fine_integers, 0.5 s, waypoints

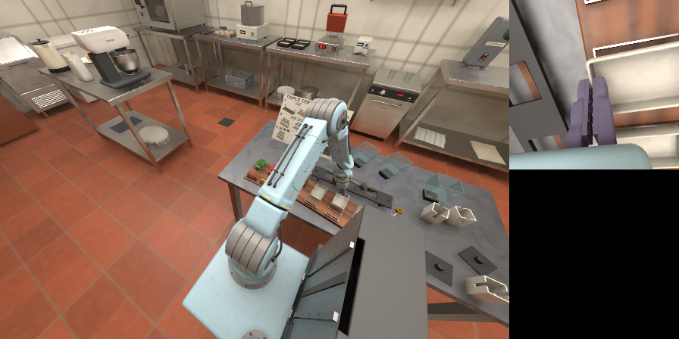R -159 -504 62, -42 4 -91, 10 99 0, 2. Base. Camera -20 119 778, 34 -55 -76, -85 -52 0
-15939,-50382,6205,-1351,-27075,-342,172,0,0,0

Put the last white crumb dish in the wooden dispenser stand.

-16301,-49559,5947,-1736,-27060,-431,0,-7,5,0
